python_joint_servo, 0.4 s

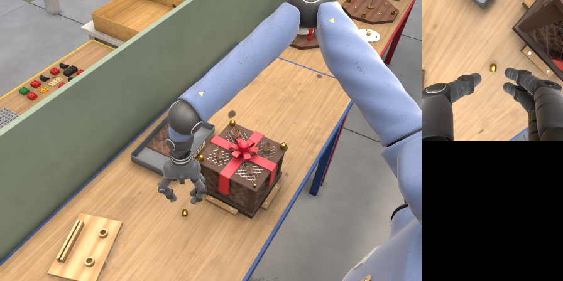R joints 118 22 -127 112 -57 16 -47, 700 -69 102, -1 0 -100, -74 -67 1, 42, tips 0 -33 177, 15 32 178, -15 32 178. Torso joints 634. Base. Camera 172 504 1161, 41 -56 -72, -79 -61 2
arm.servo_j([2.063, 0.379, -2.211, 1.949, -1.003, 0.276, -0.812])
arm.gripper.move(0.042)
arm.move_thumb(0.000, -0.033, 0.177)
arm.move_index(0.015, 0.032, 0.178)
arm.move_middle(-0.015, 0.032, 0.178)
torso.move(0.634)
base.move(0.000, 0.000, 0.000)

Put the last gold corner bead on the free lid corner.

arm.servo_j([1.980, 0.381, -2.210, 1.935, -0.997, 0.201, -0.838])
torso.move(0.635)
